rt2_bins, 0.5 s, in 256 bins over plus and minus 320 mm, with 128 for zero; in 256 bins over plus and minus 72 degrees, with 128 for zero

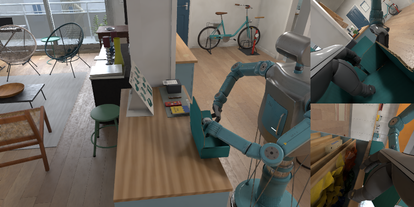R 437 -203 850, 81 23 -54, -19 97 14, 63, tips 15 8 124, 21 85 126, 3 87 126. L 489 -75 895, -1 -39 -92, 1 92 -39, 55, tips 15 -12 125, 21 -81 125, 4 -84 125. Base. Camera 877 1012 1737, -7 -86 -50, -100 9 -2

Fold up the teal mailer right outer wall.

0 128 128 128 128 128 128 90 128 128 128 128 128 128 128 127 128 132 159 141 156 125 128 89 128 132 128 128 125 128 128 126 128 128 128 128
